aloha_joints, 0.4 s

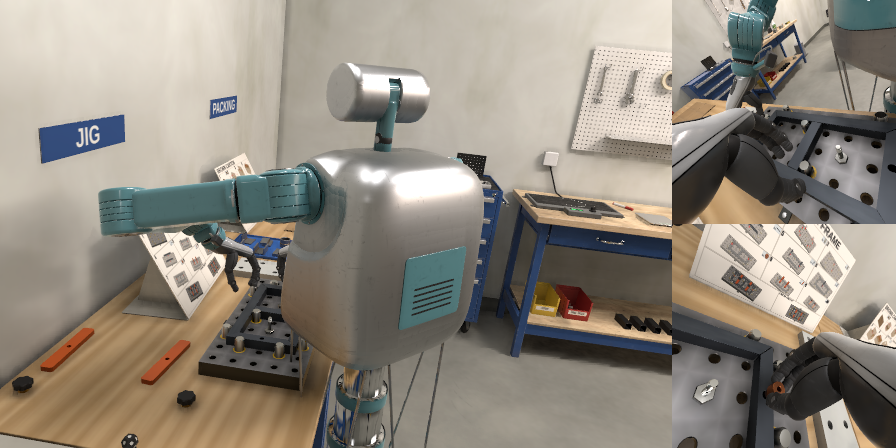R joints 57 29 -88 112 20 -75 73, 418 -48 94, 0 0 -100, 96 27 0, 11, tips 16 32 124, 24 59 125, 6 58 126. L joints 75 57 -97 111 109 -47 -37, 335 150 151, -25 -7 -97, -17 99 -3, 39, tips 15 -20 124, 24 -74 125, 7 -74 125. Torso joints 430. Base. Camera -749 749 733, 74 -60 -30, -61 -79 10
[1.314, 0.993, -1.695, 1.945, 1.903, -0.813, -0.645, 0.41, 0.015, -0.020, 0.124, 0.024, -0.074, 0.125, 0.007, -0.074, 0.125, 0.996, 0.505, -1.534, 1.947, 0.351, -1.303, 1.277, 0.12, 0.016, 0.032, 0.124, 0.024, 0.059, 0.125, 0.006, 0.058, 0.126, 0.430, 0.000, 0.000, 0.000]

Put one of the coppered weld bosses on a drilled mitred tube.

[1.314, 0.993, -1.695, 1.945, 1.903, -0.813, -0.646, 0.41, 0.015, -0.020, 0.124, 0.024, -0.074, 0.125, 0.007, -0.074, 0.125, 0.982, 0.496, -1.543, 1.923, 0.331, -1.291, 1.276, 0.00, 0.016, 0.043, 0.121, 0.023, 0.054, 0.123, 0.006, 0.052, 0.123, 0.430, 0.000, 0.000, 0.000]
